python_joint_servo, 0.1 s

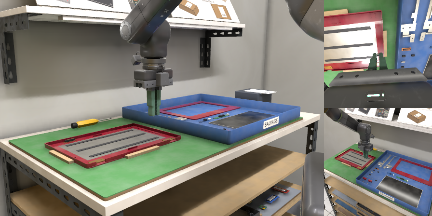R joints 20 51 74 0 55 0, 573 -254 879, 0 1 -100, -35 -94 -1, 7. Torso joints 462. Base. Camera 179 532 1064, 42 -89 -20, -91 -42 0
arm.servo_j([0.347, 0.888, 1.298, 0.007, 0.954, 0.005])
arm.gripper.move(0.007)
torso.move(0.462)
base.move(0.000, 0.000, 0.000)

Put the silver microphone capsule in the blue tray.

arm.servo_j([0.428, 0.853, 1.364, 0.002, 0.925, -0.073])
arm.gripper.move(0.000)
